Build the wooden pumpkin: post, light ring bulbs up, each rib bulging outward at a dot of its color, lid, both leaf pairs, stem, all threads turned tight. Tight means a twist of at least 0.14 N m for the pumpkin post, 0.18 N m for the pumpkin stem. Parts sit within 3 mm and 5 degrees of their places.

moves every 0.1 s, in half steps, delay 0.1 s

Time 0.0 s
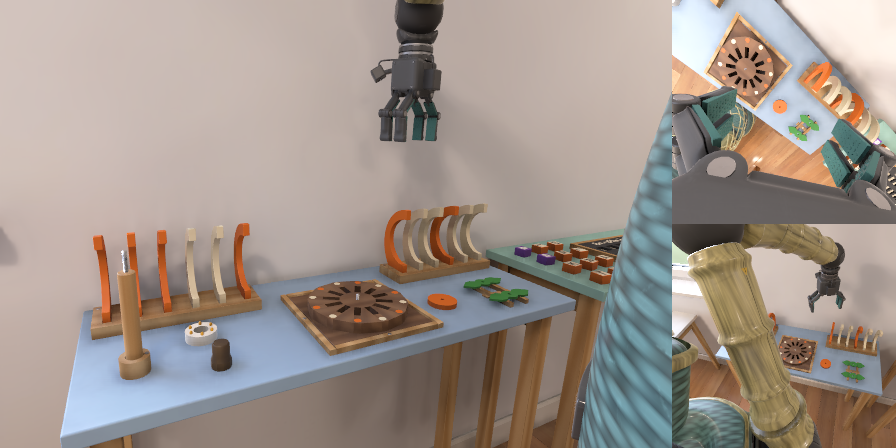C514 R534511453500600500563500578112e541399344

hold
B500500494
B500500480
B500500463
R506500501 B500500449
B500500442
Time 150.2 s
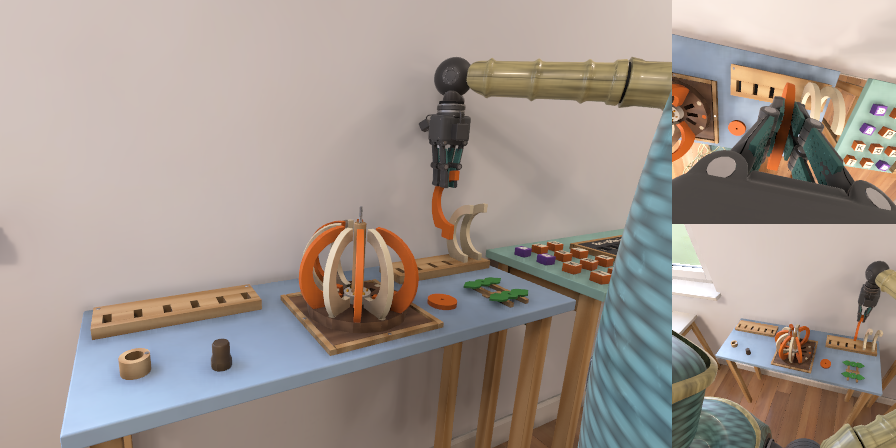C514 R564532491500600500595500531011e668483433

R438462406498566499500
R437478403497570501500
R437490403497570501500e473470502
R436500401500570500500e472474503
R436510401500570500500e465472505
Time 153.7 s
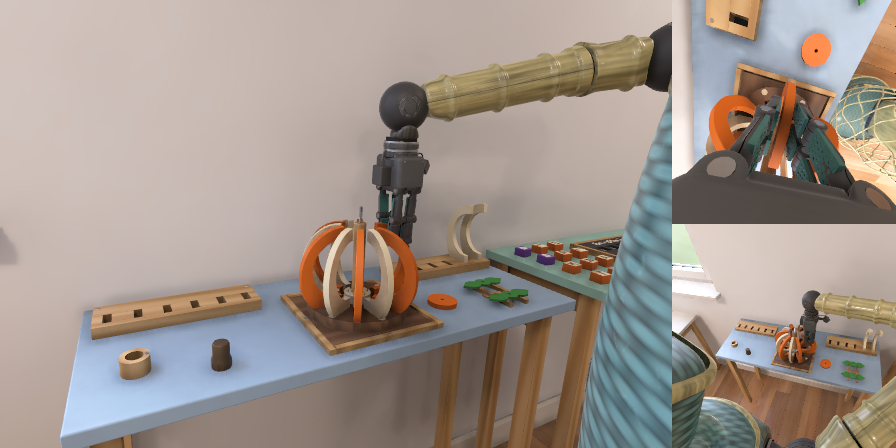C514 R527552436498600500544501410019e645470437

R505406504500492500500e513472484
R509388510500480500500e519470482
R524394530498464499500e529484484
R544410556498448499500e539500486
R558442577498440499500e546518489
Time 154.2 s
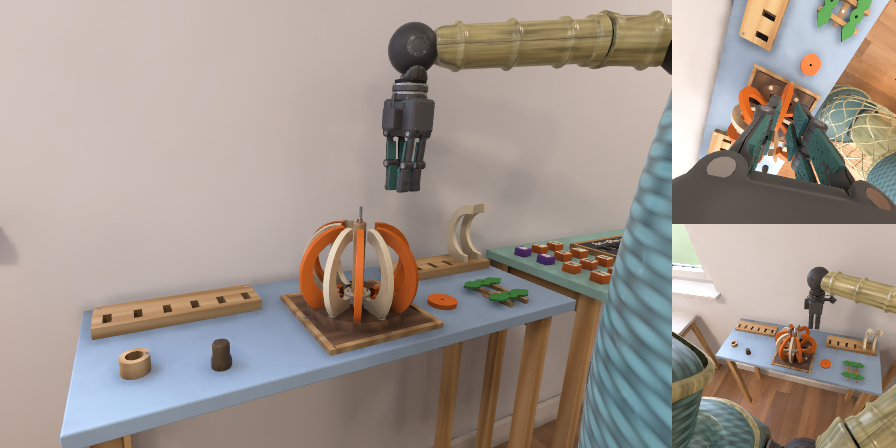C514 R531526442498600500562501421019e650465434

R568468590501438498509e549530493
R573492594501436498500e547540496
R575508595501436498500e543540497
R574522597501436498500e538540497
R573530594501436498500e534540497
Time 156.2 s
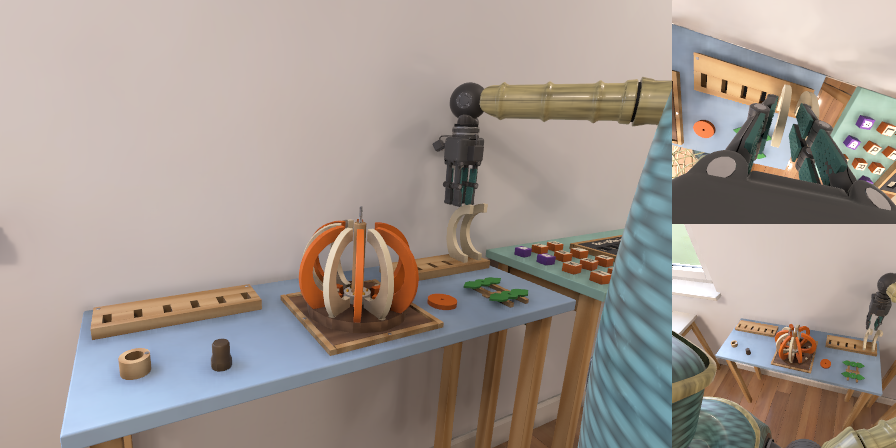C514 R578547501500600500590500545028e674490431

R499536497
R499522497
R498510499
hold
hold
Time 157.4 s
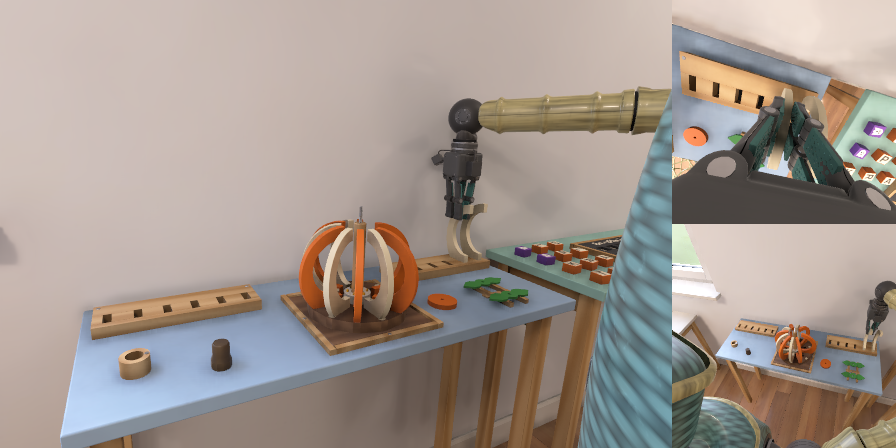C514 R578555501500600500590500545012e674492432

R499424497500498500500e499486497
R497396492500490500500
R493388486501476498500
R483390473501446498500
R477406457498418499500e489476500
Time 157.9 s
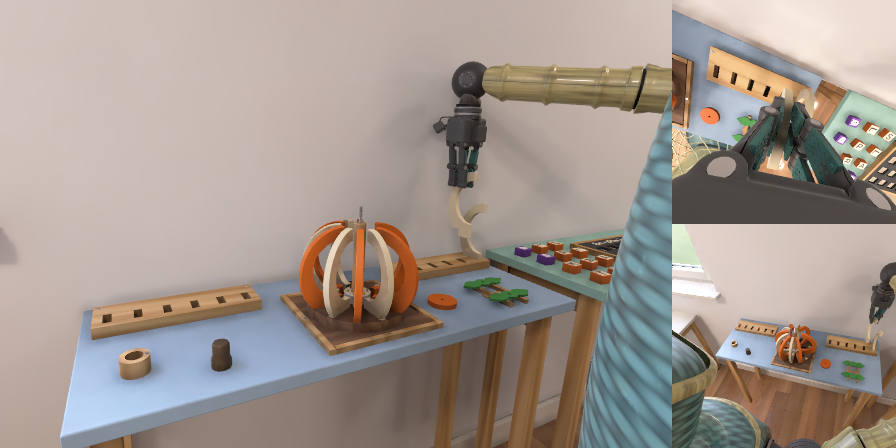C514 R576532500500600500582500557012e674486430

R474420450498404499500e491484501
R471432446498400499500e492482499
R468438443498396499500e489480500
R465442439498396499500e488484502
R466446438497398501500
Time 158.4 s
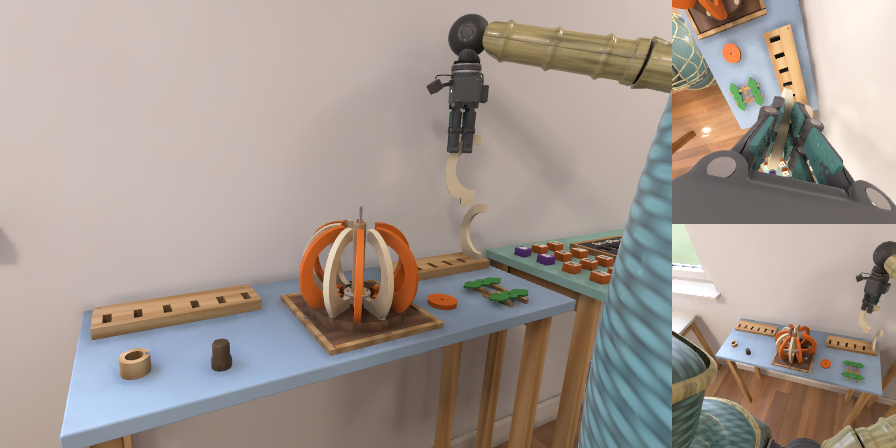C514 R569511485501600500503500600012e672480430

R465450435497398501500
R464452432498396499500e484482502
R462456431498398499500e481486505
R460462431498398499500e480488507
R461466429498398499500e478486506
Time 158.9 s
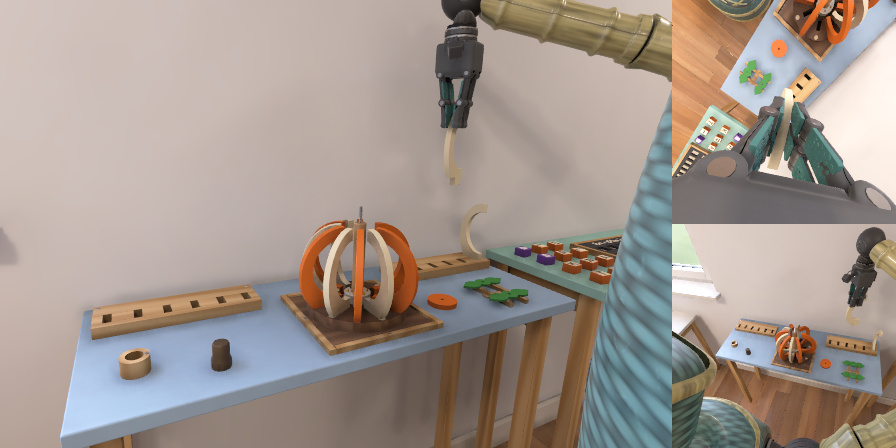C514 R559498467501600501418500558012e667475431

R457470427498398499500e475486507
R456474425497398501500e473488508
R456482425497398501500e472490510
R456490425498396499500e470488509
R453502426498398499500e476460494
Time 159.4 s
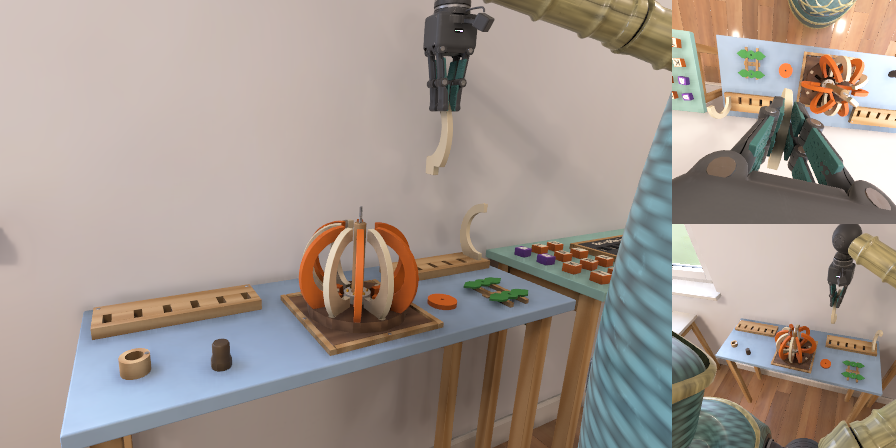C514 R547491446500600502407501463012e660472432

R453514426497398501500e481456490
R456532431499398502500e479488504
R459558443497402501500e475518518
R467588466497422501500e480536522
R474608480497446501500e488546523
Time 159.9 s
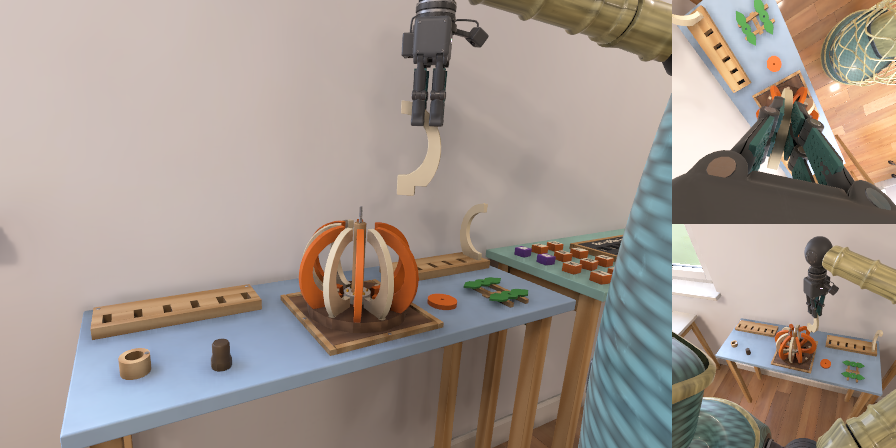C514 R535501428499600502476501403012e653467433

R482616490497472501500e493548521
R486622496e497548518
R487622501e497546516
R488614502e496544515
R491594501
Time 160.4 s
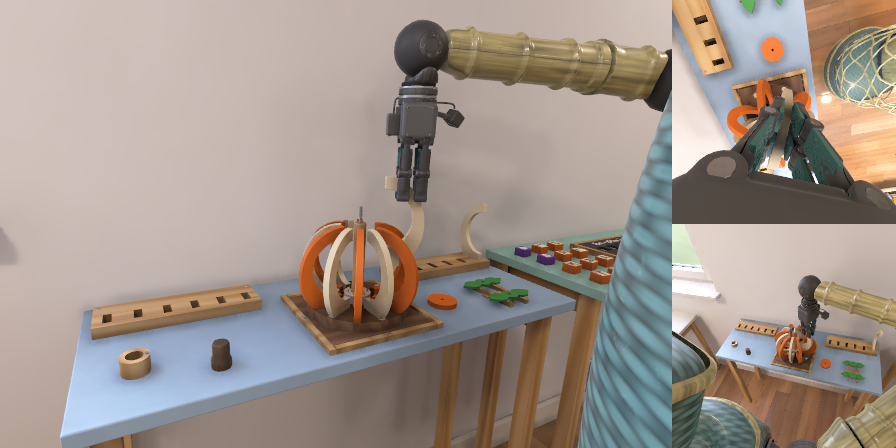C514 R531533427499600500494500400012e650479439

R493572501
R496538500
hold
hold
hold
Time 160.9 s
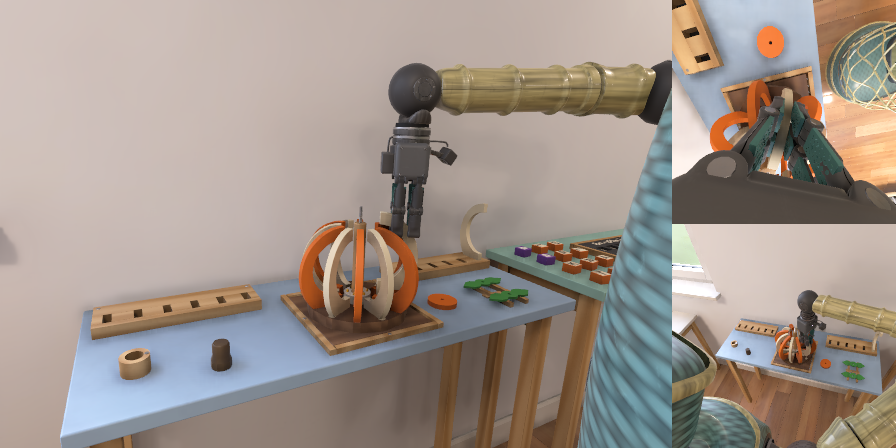C514 R529546427499600500494500400012e649485441

R500500500
R498504499
R497506497
R497508497
R498510499
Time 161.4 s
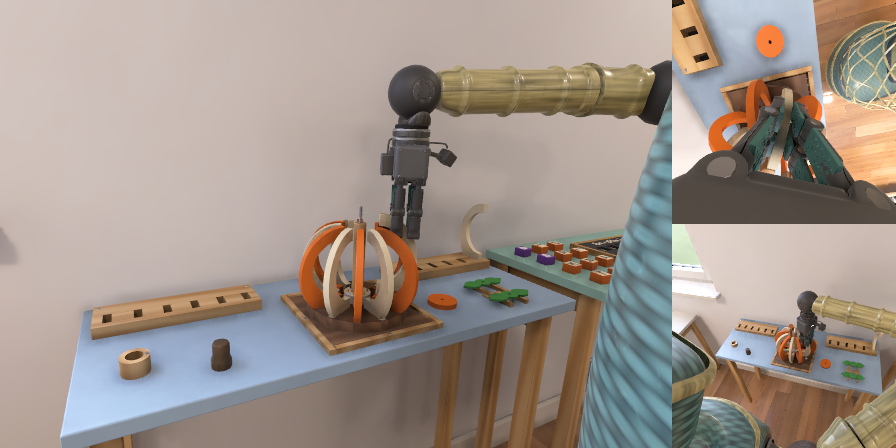C514 R529547426499600501494500400012e648485441

R498510499
R498510499
R498510499
R498510499
R500510500
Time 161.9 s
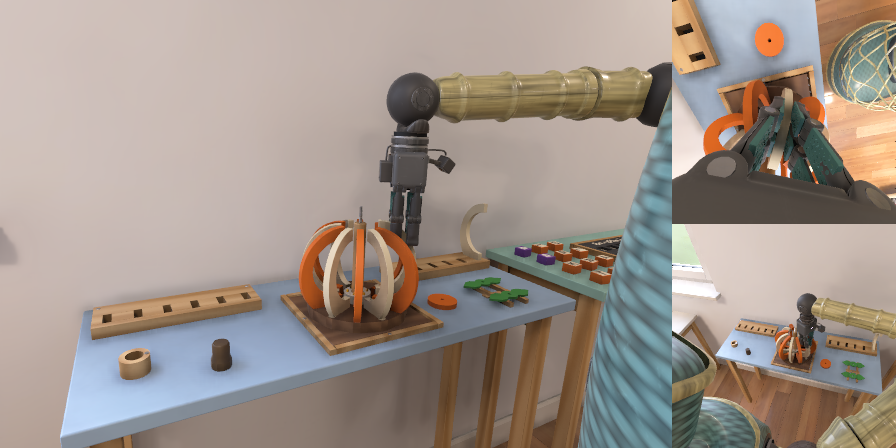C514 R529550427499600501494500400012e648486441

R501512498501500503500e502514501
R499508497
R498504499
hold
hold
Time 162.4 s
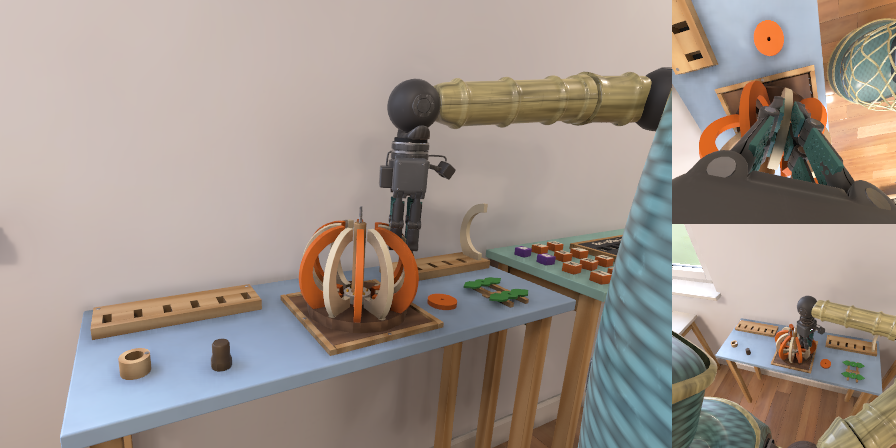C514 R529553426498600501494501400012e648487442

hold
R500500500500500500510
R500500500500500500507
hold
hold
R498482499
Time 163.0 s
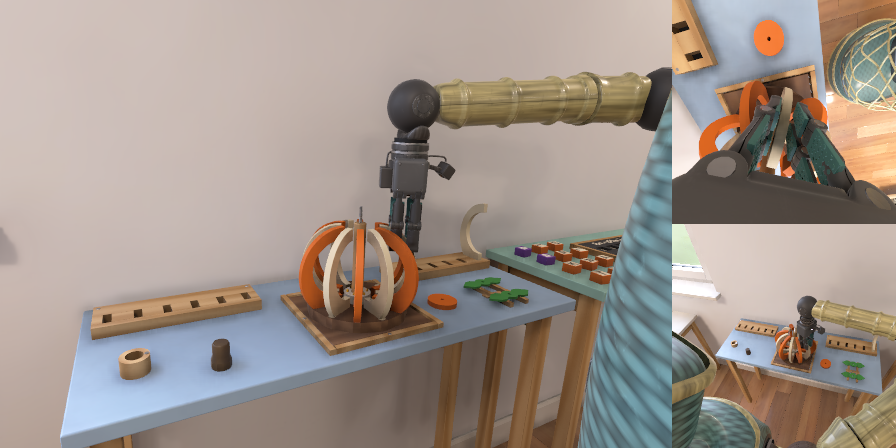C514 R529553427498600501494501400019e648488442

R498446499
R500410500500502500500e502466490
R501388498500506500500e503460488
R507384509501526498500e508456486
R519392528501560498500e517456481
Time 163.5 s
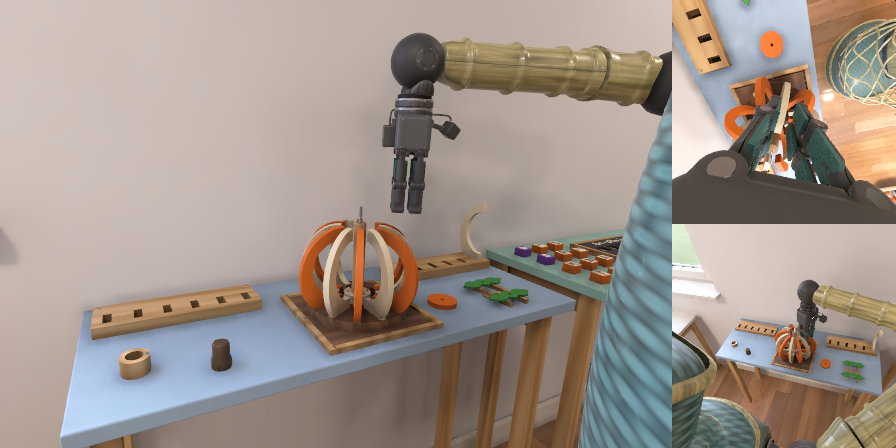C514 R529532427498600501489501401019e649481440

R533410545501586498500e529464478
R545434558501602498500e537476479
R550458567501606498500e541488481
R550476571501606498500e540496482
R554488573501608498509e540502482
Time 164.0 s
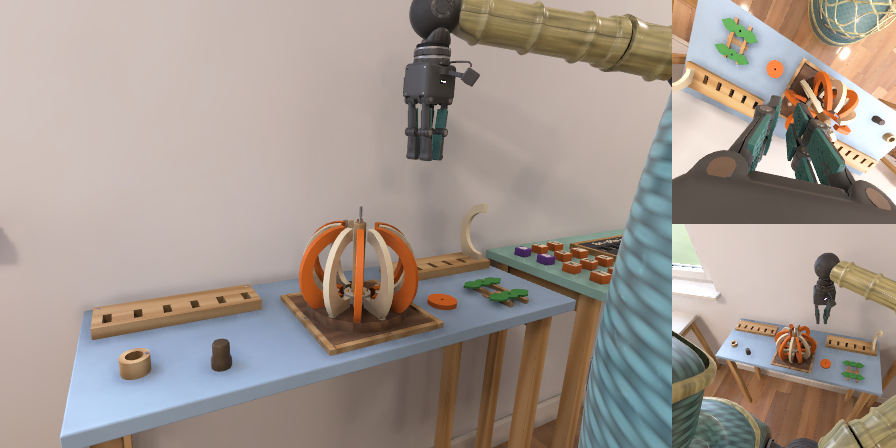C514 R540513442500600501416500445019e657473434

R554496573503606499500e539506484
R554504573503606499500e536510487
R553510575503606499500e533510488
R553516575503606499500e531514489
R554518573503606499500e526514489
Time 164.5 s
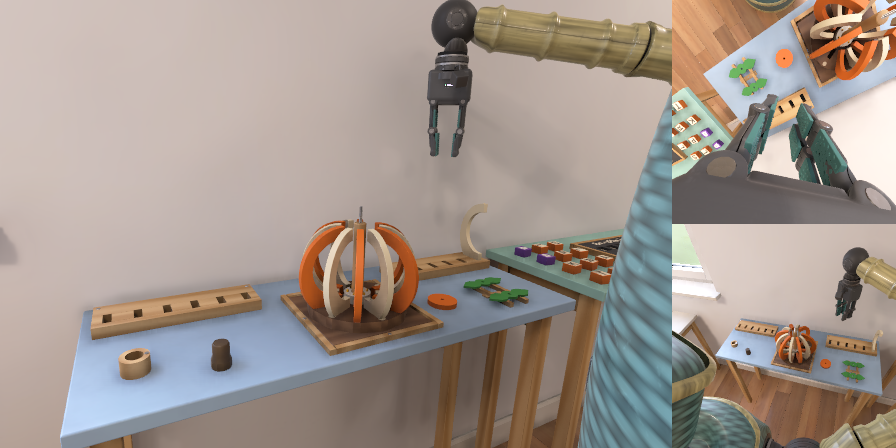C514 R555513463500600500410500543028e668475430

R553522570501606498500e524512491
R551526570503606499500e523514492
R551530570503608499500e520514493
R551532570503606499500e518514494
R549534569503606499500e515514496
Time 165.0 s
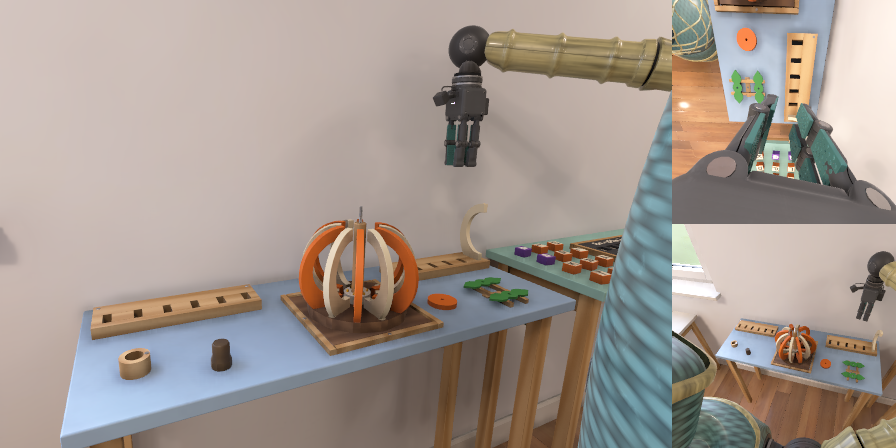C514 R570521483500600499490501600028e674479428

R548540566503606499500e512514497
R548546566503606499500e509516499
R549554569503604499500e508520501
R544560560503588499500
R532562542503558499500
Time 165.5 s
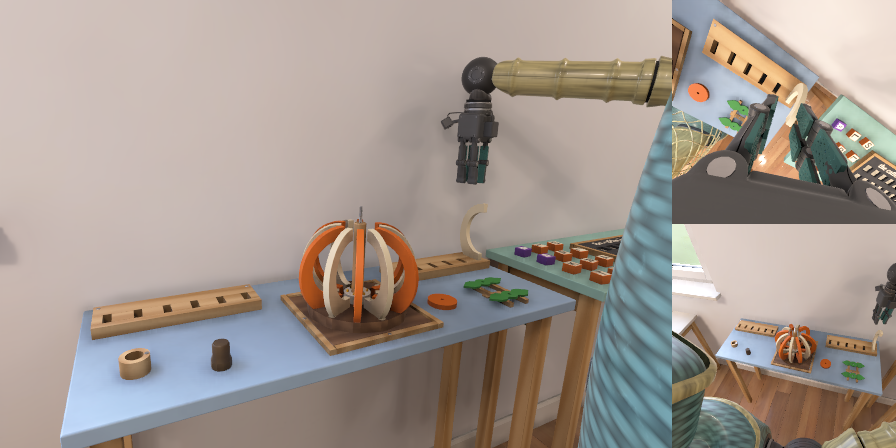C514 R584534502500600499578501562028e677483428

R516548524503530499500
R505522509
hold
hold
hold
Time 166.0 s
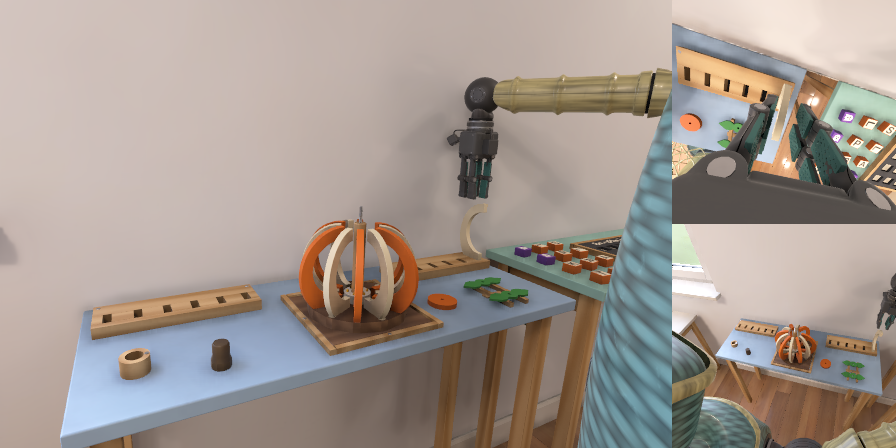C514 R588542507500600500589500545028e678486428

R499522497500500500500
R499542497500502500500
R499550497
R499546497
R499532497e504516502
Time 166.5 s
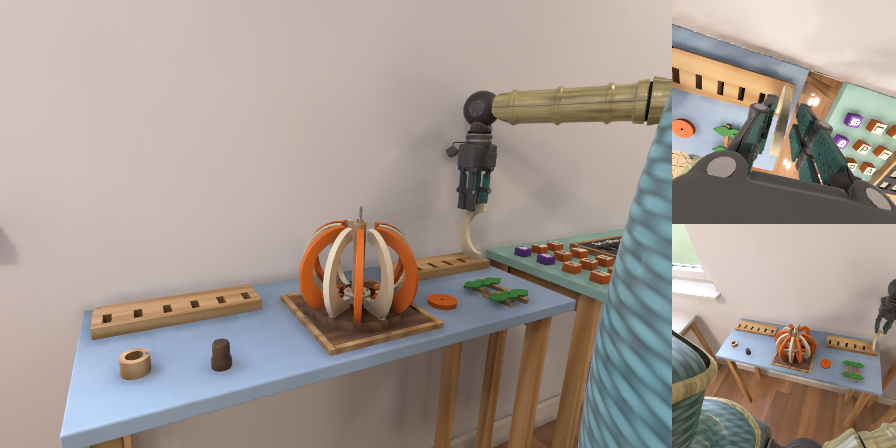C514 R588551507500600500590500544028e678487428

R499518497
R498508499
hold
hold
R500498500500500500472
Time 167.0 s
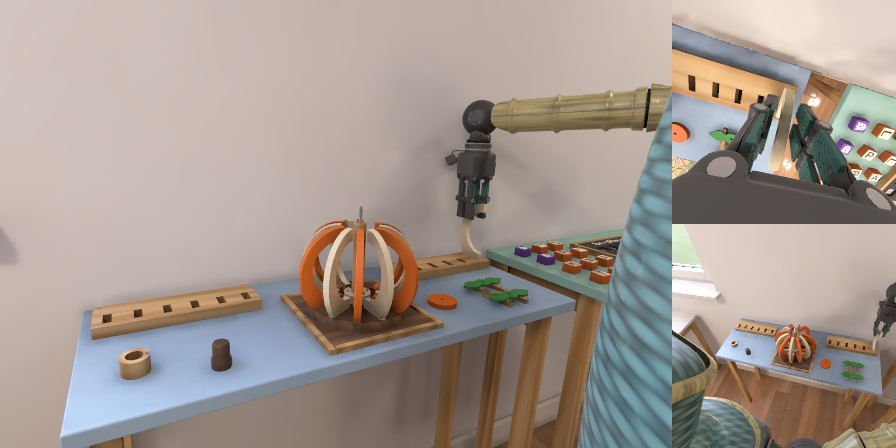C514 R588555506500600500590500545028e678490429

hold
hold
hold
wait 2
R499464497
R499428497
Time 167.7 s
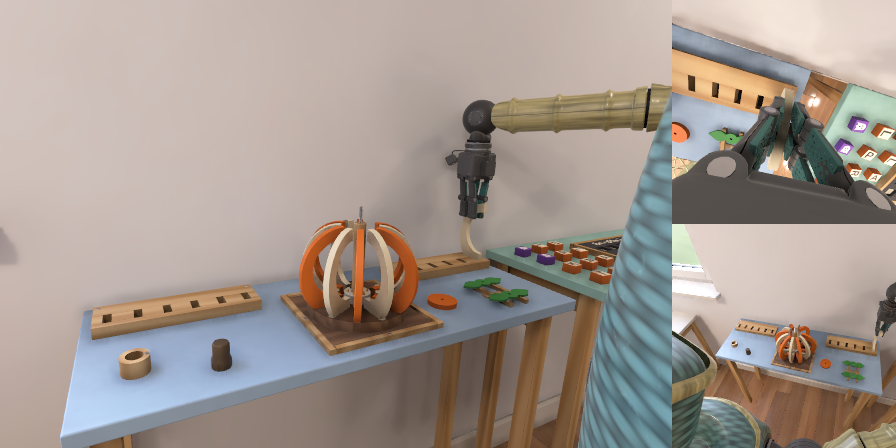C514 R588555507500600500590500545011e678489429

R496410494
R488414488500504500500e494478498
R465430470500512500500e488480502
R442448447500522500500e484474502
R423464430499532497500e476472505
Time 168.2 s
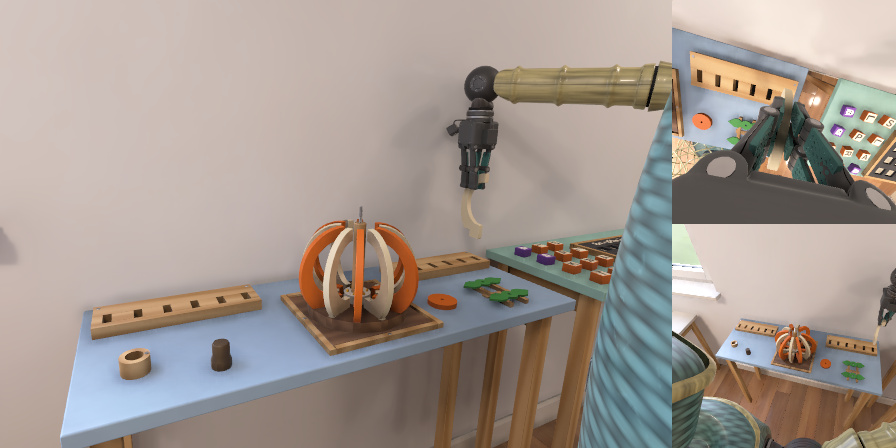C514 R585535503499600500591500541011e677483428

R414476422498538499500
R413488419500540500500
R411494418499542502500e465474511
R411500418499542502500e460474513
R411506418497542501500e453470513
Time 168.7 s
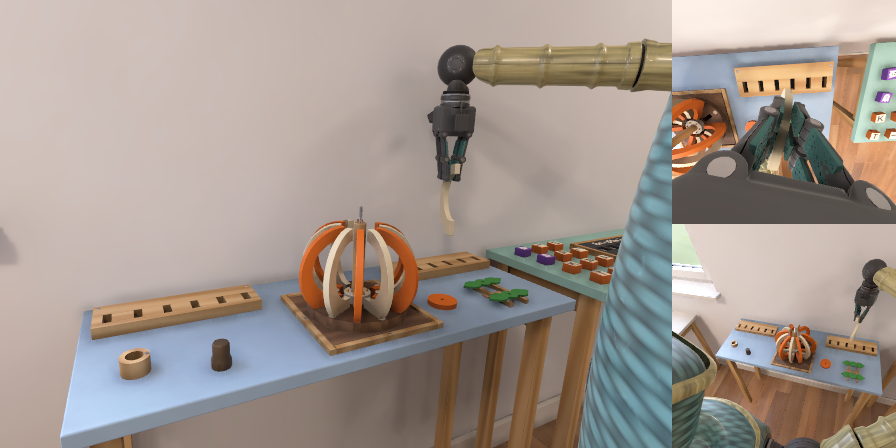C514 R562529483500600501600500506011e669475430

R411512418497542501500e449470513
R411516418499542502500e444472513
R412522421499542502500e440472513
R414528422499540502500e434472513
R415540424499538502500e431476514
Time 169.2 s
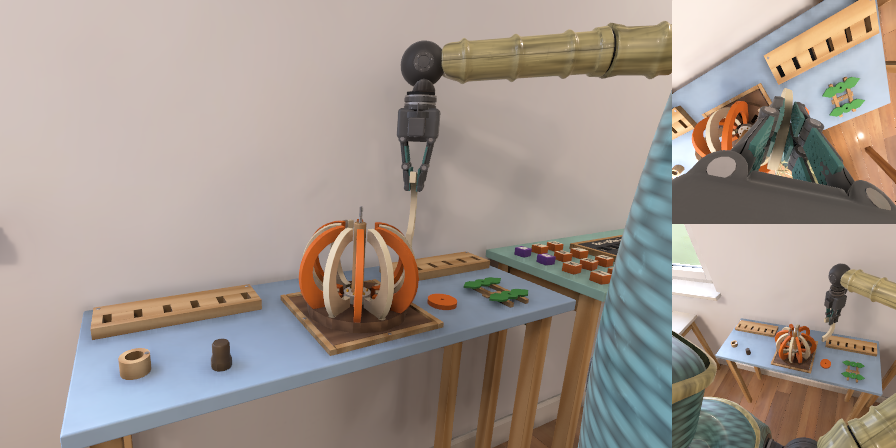C514 R538532461499600500594501467011e654466433

R425550431499534502500e434484513
R449554452499522502500e449498513
R472552473499510502500e471510512
R489532491
R496510498
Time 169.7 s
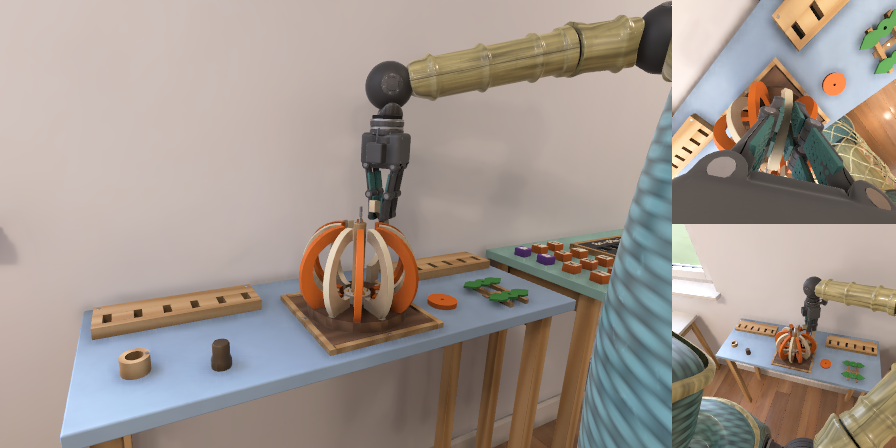C514 R521545445499600500583501445011e639463436

R499500497
hold
hold
hold
R500500500
hold
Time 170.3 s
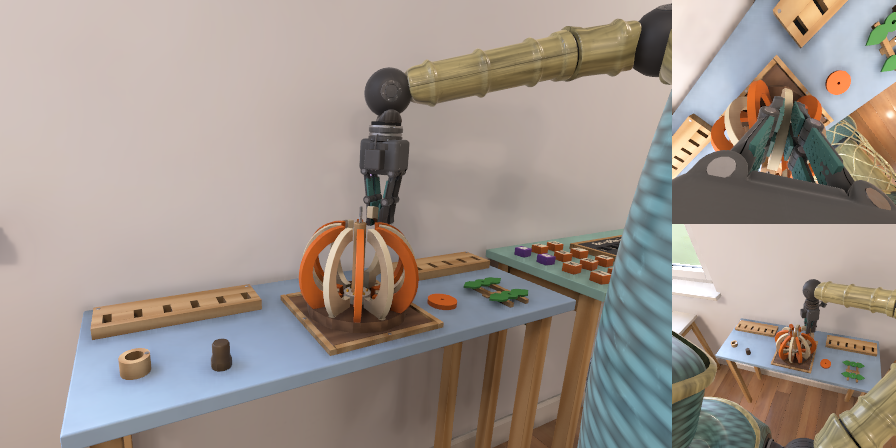C514 R521546445498600500583501445011e638464437

hold
R500502500
R501506498
R500508496
R499510497
R499510497
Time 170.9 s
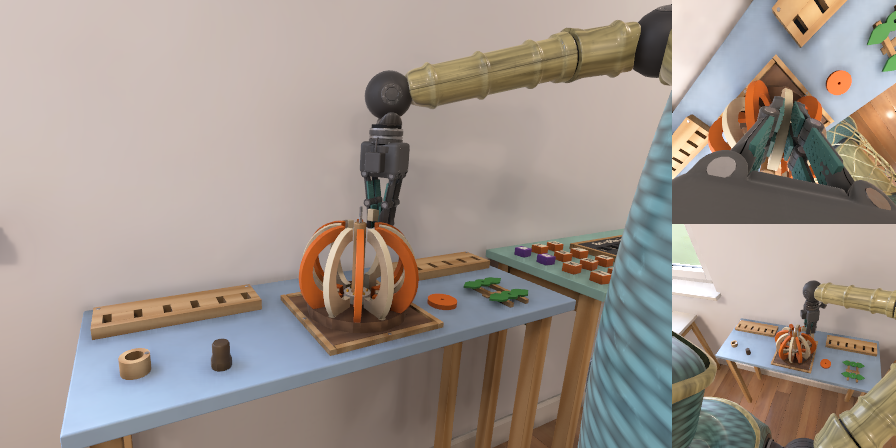C514 R521548444498600500583501444011e638464437

R498510499
R500510500
R500510500
R500510500
R500510500
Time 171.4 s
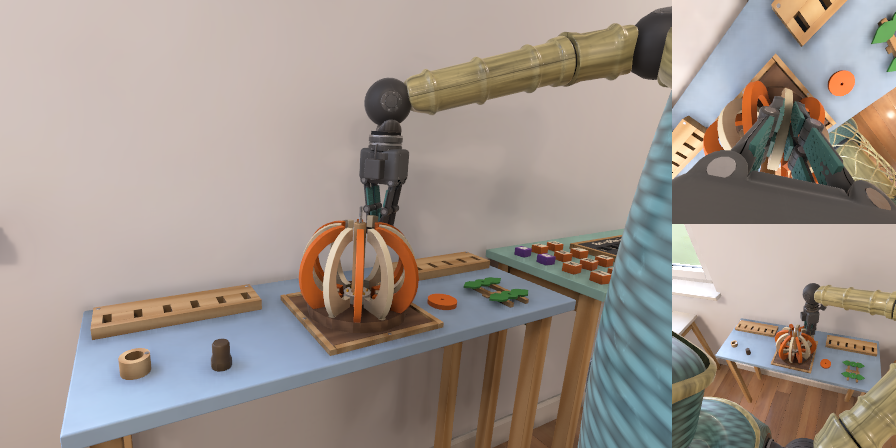C514 R521551445498600499583501445011e638465437

R498512499503500499500
R498510499e498508504
Re498508504
R500500500
hold
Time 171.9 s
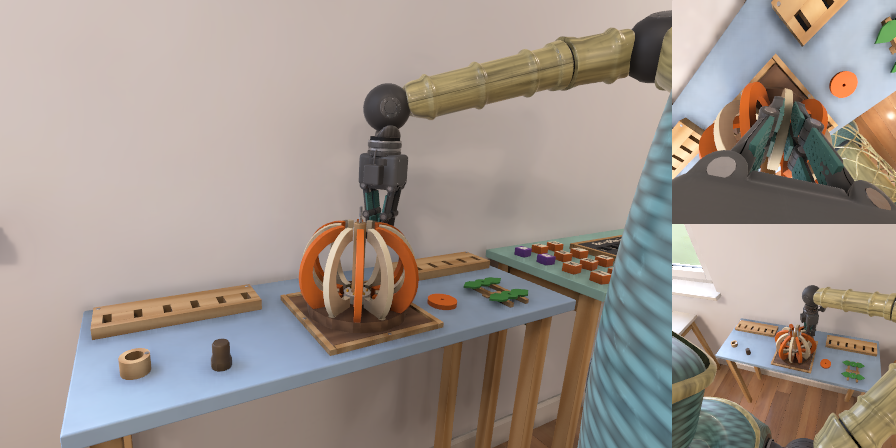C514 R520553444498600500583501445011e637466438

hold
R500500500500500500510
R500500500500500500507
hold
hold
R499486497
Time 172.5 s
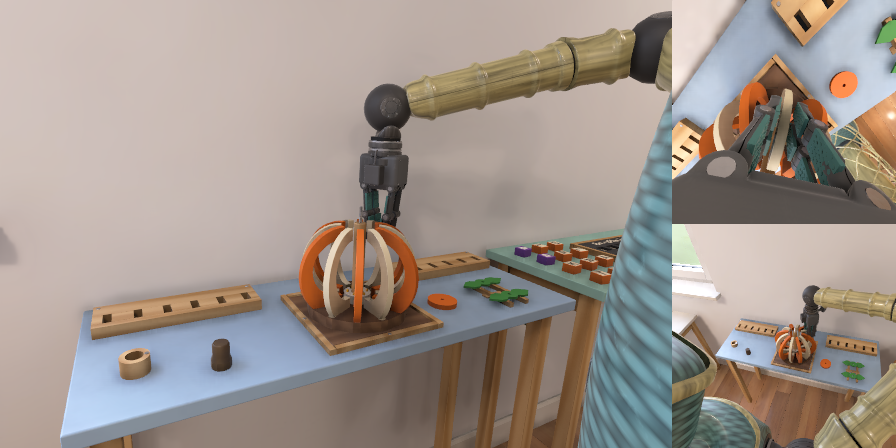C514 R521553445498600500583502445019e638466438

R501454498
R500424500e508472486
R499408497e509470484
R506420496500502500500e513476484
R526452496e528488486
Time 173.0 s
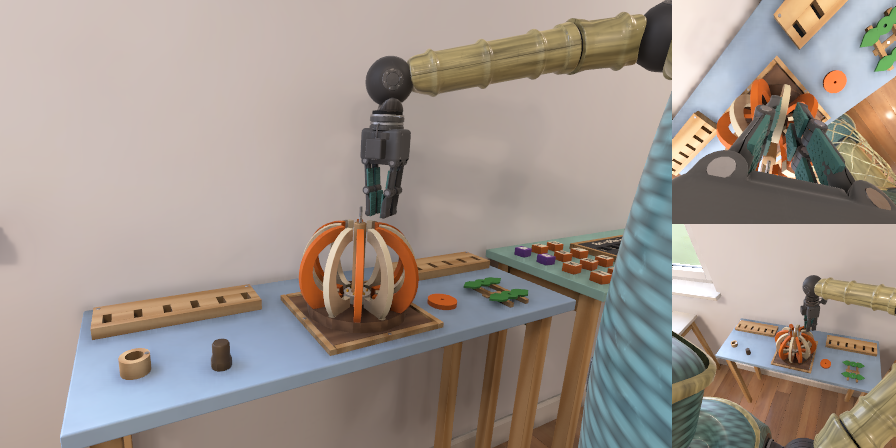C514 R521539444498600500583502445019e639461435

R551488493498506499500e549506488
R578526490499512497500e570524489
R592554487501516498540e586540487
R589570486501516498540e584548488
R579586488499516497540e571552491
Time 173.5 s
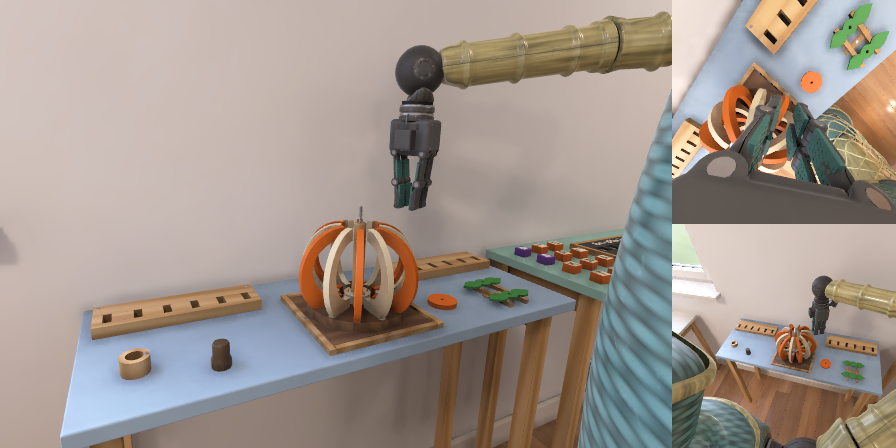C514 R537539442498600500578502438019e656465431

R565596491499518497540e557552494
R551604492501518498520e542550498
R537612494501514498500e519546506
R519606495498510499500e502536512
R505588498e490526513
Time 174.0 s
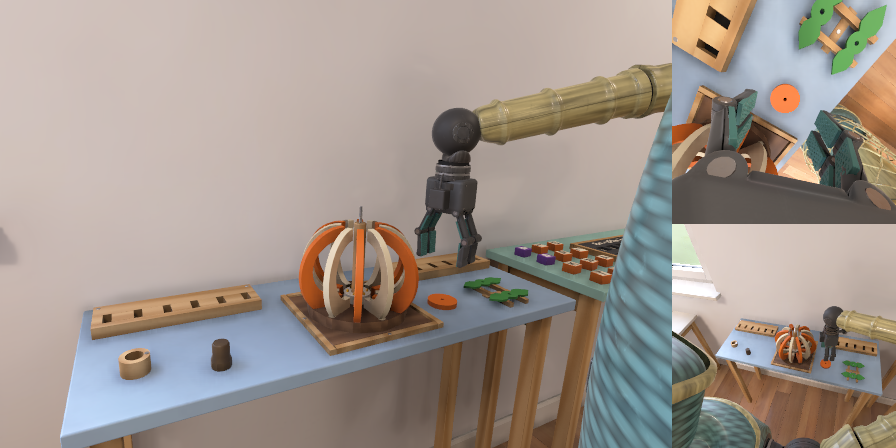C514 R554566440500600500568500426076e669479431

R501558498e489518511
R501526498e496510505
hold
hold
hold
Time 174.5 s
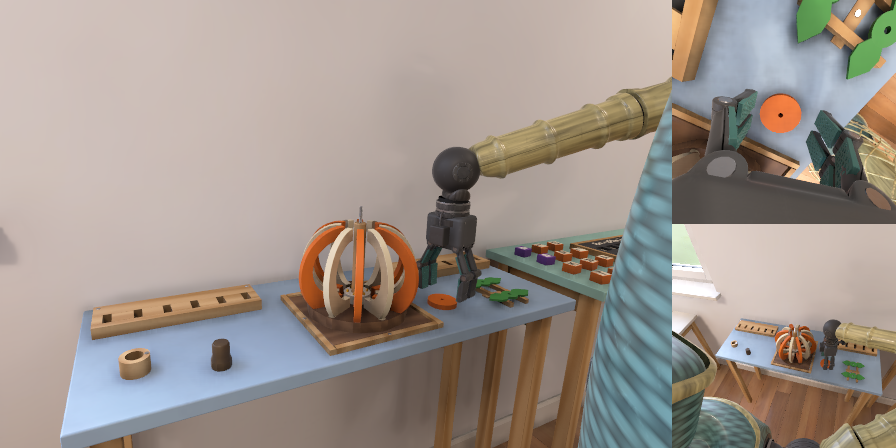C514 R555580440500600499566500425076e668483433

hold
R496506500
R491512501
R493516501
R496516500
R499516497
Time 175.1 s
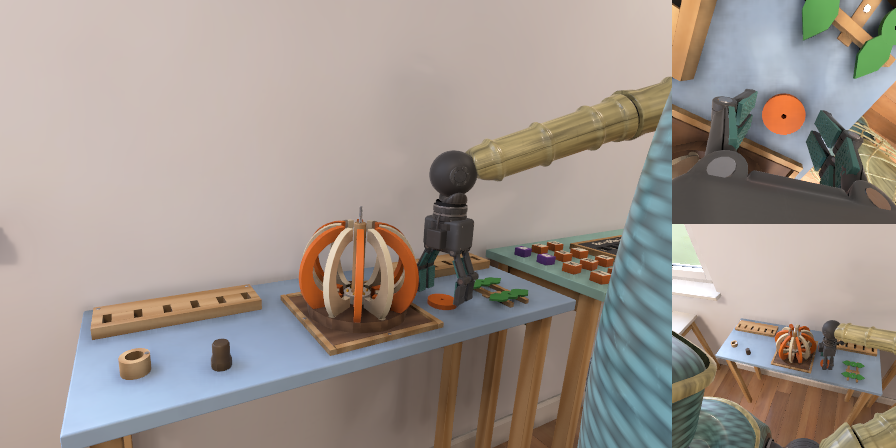C514 R554582440500600499566500425076e666483434

R501514498
R500508500
hold
hold
R498500499502502501460
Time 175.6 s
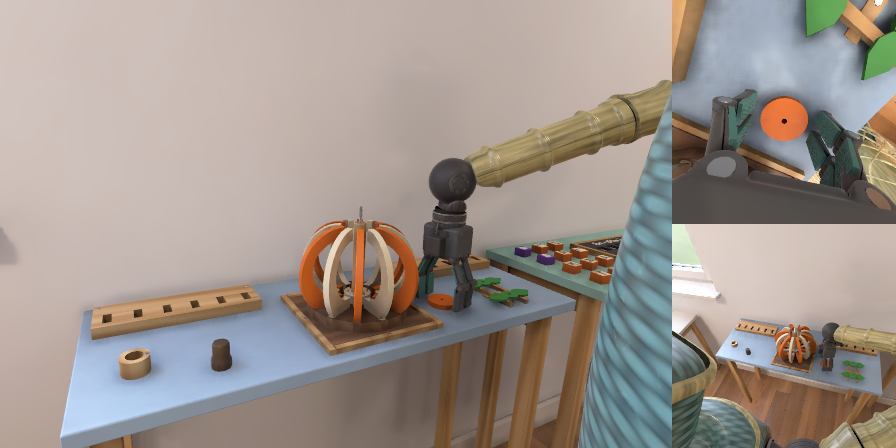C514 R554585440500600499566500425076e665484434

R498500499502502501460
R501500498501500498460
R501498498501500498460
R498498499500500500490
R500500500500500500490
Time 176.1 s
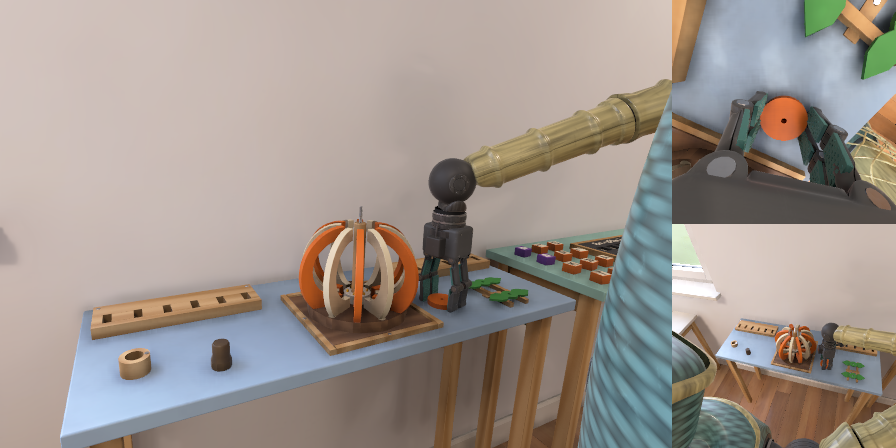C514 R553585440500600500566500424053e665483435

R500500500500500500490
hold
hold
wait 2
R501460498e512494492
R499420497e520482484
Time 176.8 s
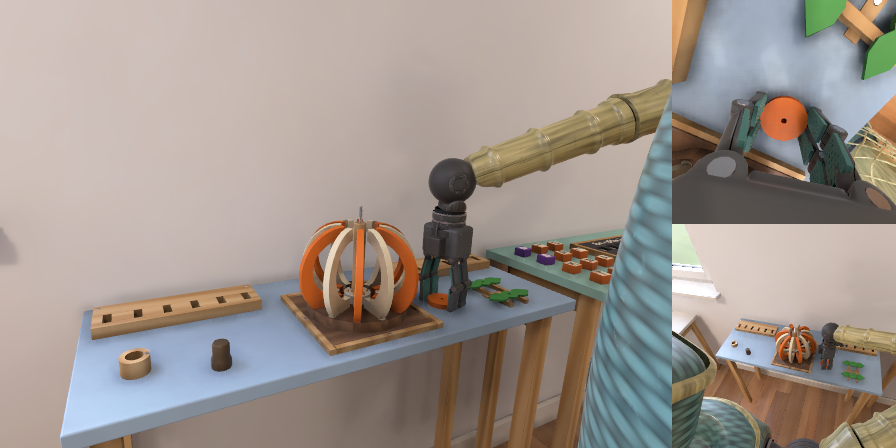C514 R554585440500600500566500424053e665483434

R495392496e517468481
R486382496e507458483
R466380492e484450491
R450386485e460442498
R434390482e443436502
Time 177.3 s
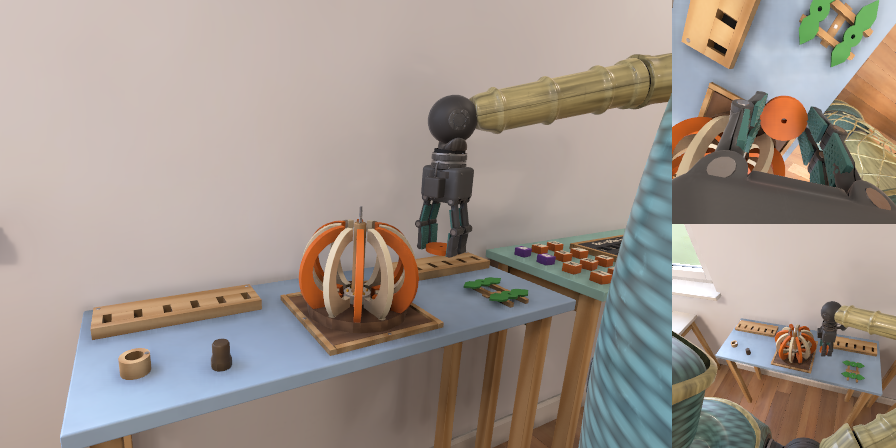C514 R549554439499600500566501425053e667474430

R424394480e434434502
R419404476e426436501
R414410476e422436499
R406422475e413442500
R403440474501500503500e409450498
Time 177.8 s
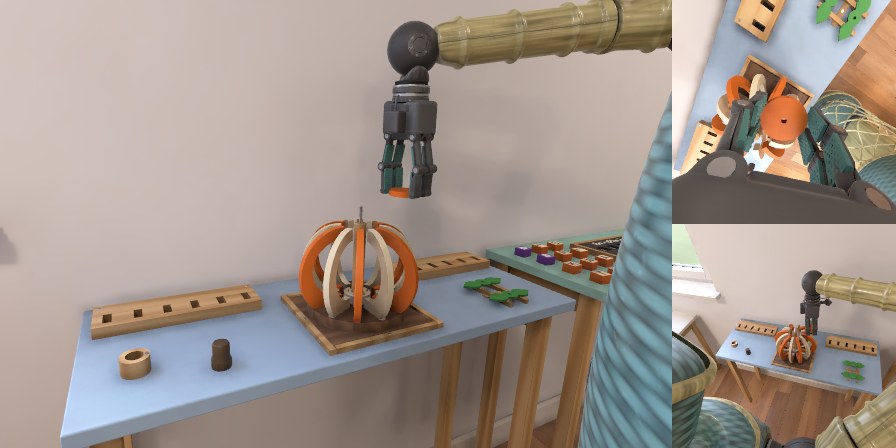C514 R527527433500600500565500424053e648456430

R416480477e421470501
R440518483e438492508
R466548492e461510514
R486560496e479518513
R496542498e492514508
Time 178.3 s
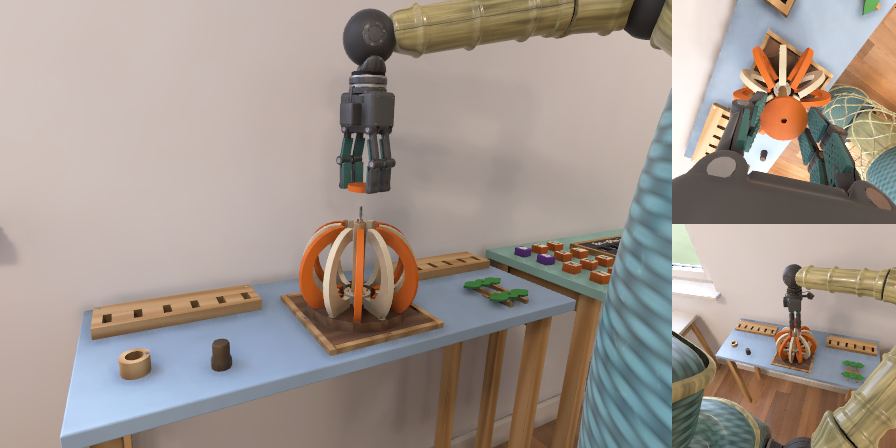C514 R510528428499600501566501424053e629450431

Re499504502
hold
hold
hold
R498504499
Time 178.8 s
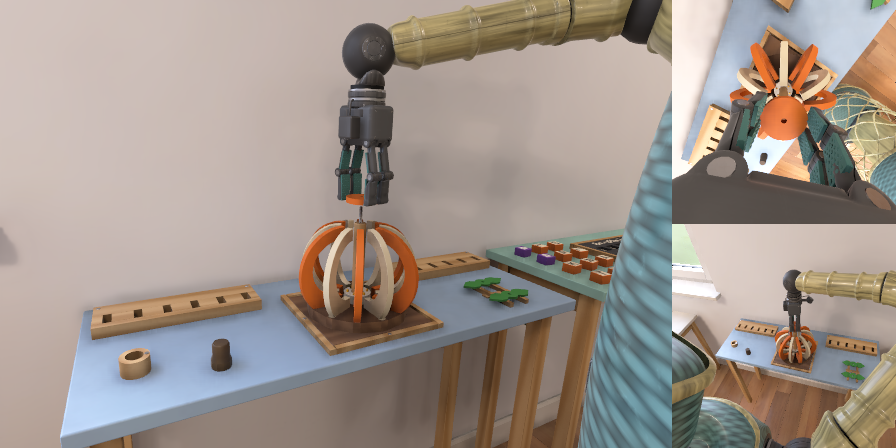C514 R510532428499600501566501424053e628451432

R496508498499500497500
R496510498
R498510499
R501510498
R501510498
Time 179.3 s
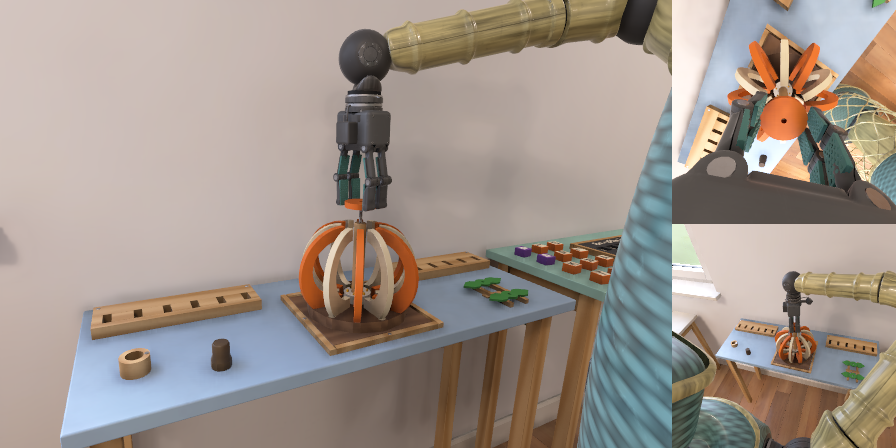C514 R509534428500600500566500424053e626452433

R498510499
R498510499
R500512500e499510506
R500512500
R500510500
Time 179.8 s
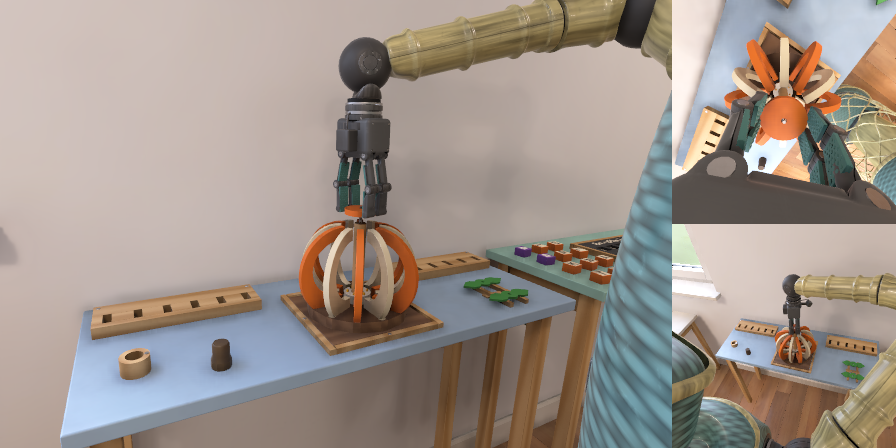C514 R509538428500600500566500424053e626453434

R499510497
R499510497
R500510500
R500510500
R500510500
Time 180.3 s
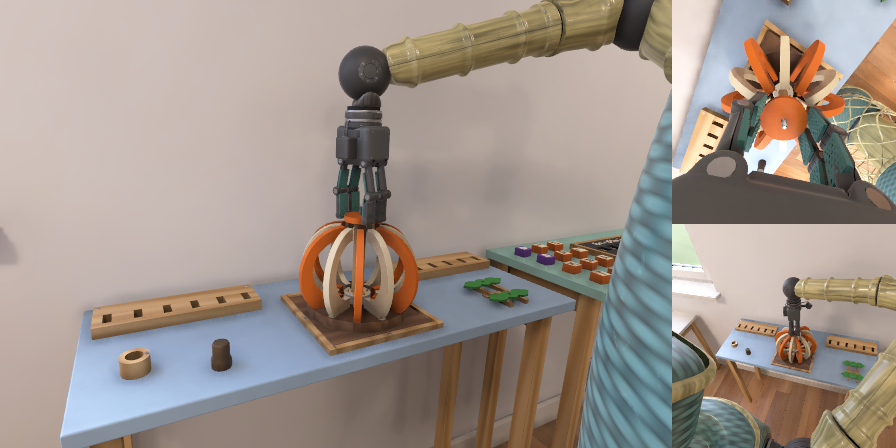C514 R509540428500600500566500424053e625454434

hold
hold
R500502500500500500517
hold
hold
hold
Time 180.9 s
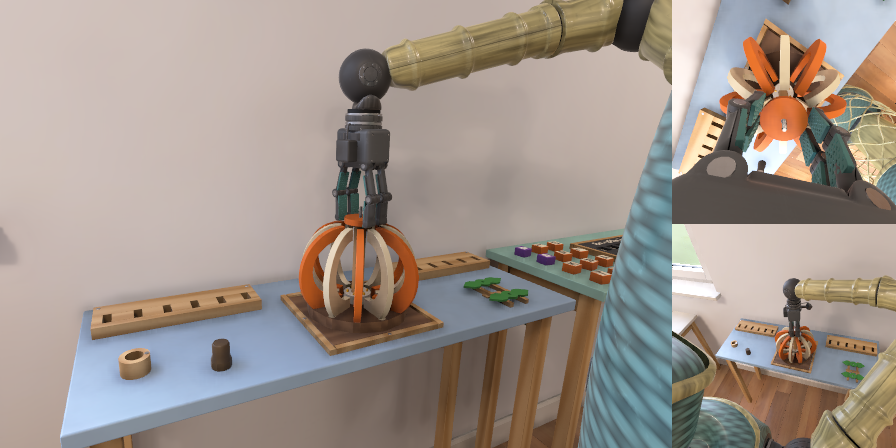C514 R509541428500600500566500425067e625454434

R498486499
R498456499e508490492
R508438501e520486489
R528448510500502500500e537490490
R553472525500504500500e558504492
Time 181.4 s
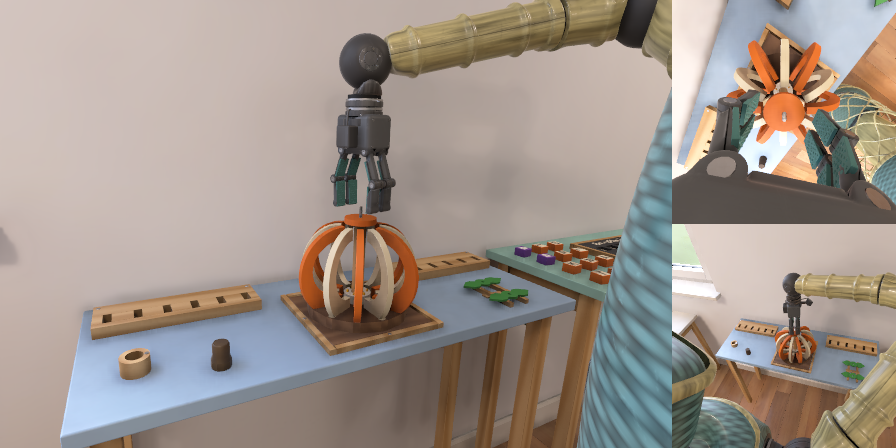C514 R510534428500600500566500424070e627452433

R583502540500506500500e585526495
R603526549500508500500e603540494
R608540548500508500500e603548492
R604548547501510498476e600554491
R600554545501510498500e592558487
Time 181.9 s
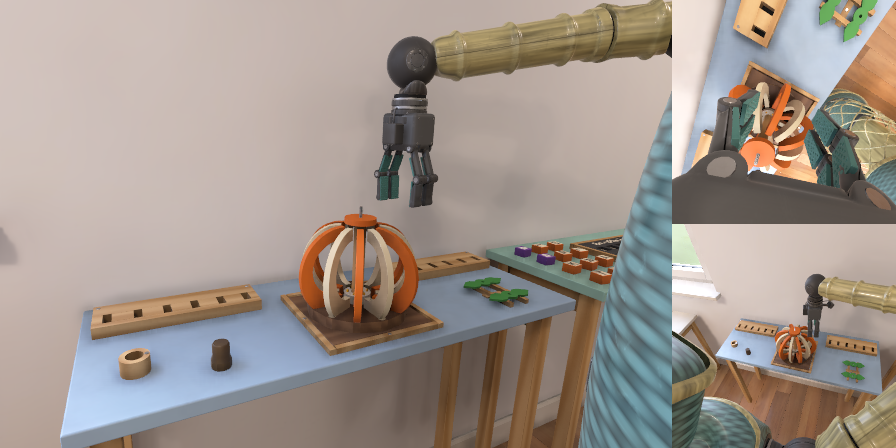C514 R533536439499600500561501421070e651460431

R600560545499510497500e594562484
R600564547500510500500e587566481
R596568545500510500500e584566477
R593572542501508498500e576566476
R589576540501508498500e567566475
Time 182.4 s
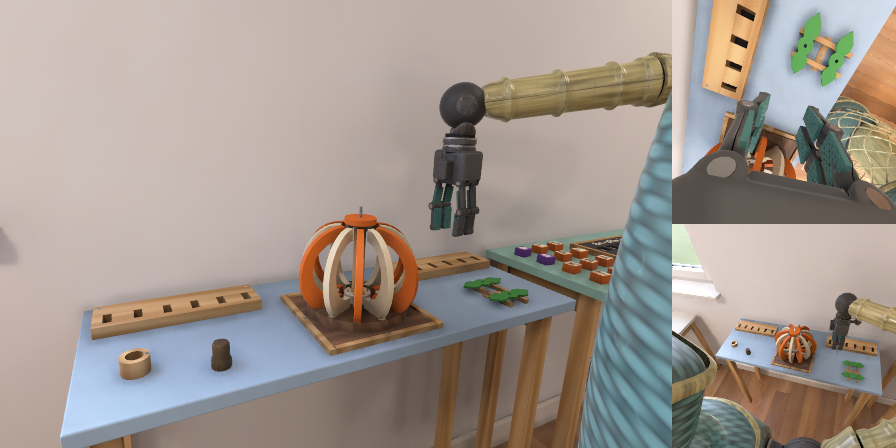C514 R561553452499600500553500415046e677478426

R584582538501510498500e560568476
R573582533501508498500e549554477
R549574523501504498500e530538487
R526556511
R509528504502502501500
